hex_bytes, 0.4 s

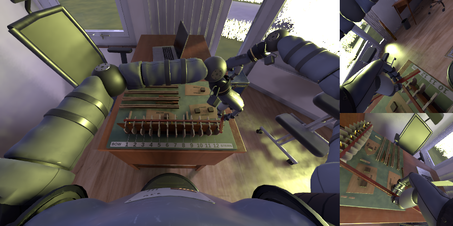R 300 389 491, 1 100 0, -95 0 33, 5, tips 15 35 124, 24 55 125, 6 55 125, -10 42 56, -22 42 51. L 228 399 263, 1 100 3, -95 0 31, 5, tips 15 -34 125, 24 -54 126, 6 -55 125, -10 -41 57, -21 -41 52. Base. Head 0 54. Camera 568, 0 82 58, 100 0 0

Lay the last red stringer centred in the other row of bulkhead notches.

8E184D8067F48279C9FFF8168008008008008008007F57EF8068137F88008008008CE9F87F680E81D9C8FFF8008008008008008008067F380D8057EA7F6800800800800800800800800
